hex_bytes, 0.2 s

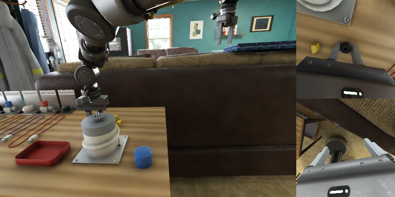R 401 -4 825, 0 100 0, 77 0 64, 110. L -226 294 539, 0 100 0, -100 0 9, 36. Camera 311, -2 33 94, 100 5 0

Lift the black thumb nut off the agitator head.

80080080080080080000080080080080080080095C
